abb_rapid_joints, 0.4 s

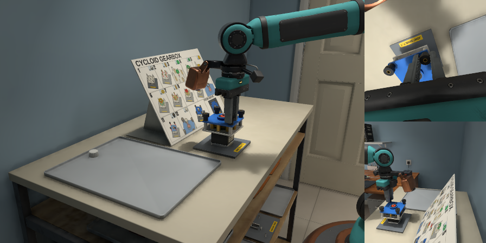R joints -41 -7 107 0 81 38, 455 338 116, 0 0 -100, -4 100 0, 21. Base. Camera -6 1088 399, 62 -72 -32, -76 -65 0
MoveAbsJ [-40.6,-7.4,106.6,0.0,80.7,38.4], vmax, fine, tool0;
g_MoveTo 20.6;
Set_base [0.0,0.0,0.0];

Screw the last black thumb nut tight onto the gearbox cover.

MoveAbsJ [-40.5,-7.4,106.6,0.1,80.8,100.7], vmax, fine, tool0;
g_MoveTo 0.0;
Set_base [-0.1,0.0,0.0];
